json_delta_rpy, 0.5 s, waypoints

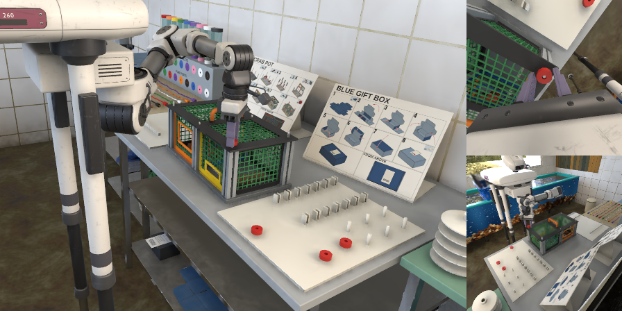R 502 -129 992, 0 0 -100, -73 -68 0, 35. Base. Camera -86 -980 1405, 52 75 -41, 83 -55 6

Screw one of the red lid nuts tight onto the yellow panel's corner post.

{"arm": {"position": {"x": -0.1, "y": 0.0, "z": -0.3}, "rotation": {"roll": 0.0, "pitch": 0.0, "yaw": 69.2}}}
